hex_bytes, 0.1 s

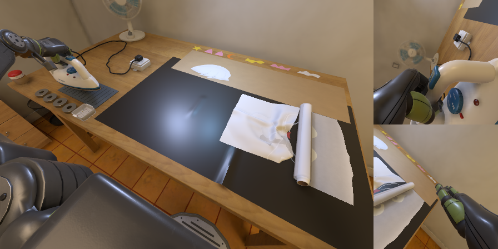R 582 296 152, 6 96 26, 22 -27 94, 30, tips 55 104 74, 27 143 97, 4 154 102, -18 145 97, -39 120 89. L -534 336 637, -31 84 44, -48 26 -84, 3, tips 17 -41 121, 20 -55 123, 4 -62 123, -13 -68 121, -27 -87 110. Head 29 50. Camera 1256, 0 77 64, 100 0 0

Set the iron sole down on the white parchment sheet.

800800800800800800B158008008008008008008008008008008008008008008008047F87EF800800800FFF800800800800800800800800800800800800800800800800800
